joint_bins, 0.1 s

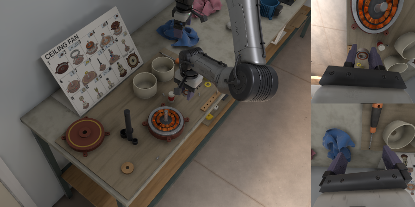R joints -41 9 -46 133 -23 -97 81, 60 -55 184, 0 0 -100, 67 74 0, 94. L joints 20 65 -91 131 16 -70 -62, 167 283 144, 7 5 -100, 56 -83 0, 33. Torso joints 608. Base. Camera 525 1046 1105, -18 -60 -78, -96 29 0

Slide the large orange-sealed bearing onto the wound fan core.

128 128 128 128 128 128 128 255 137 129 132 119 147 135 114 1 128 128 128 128
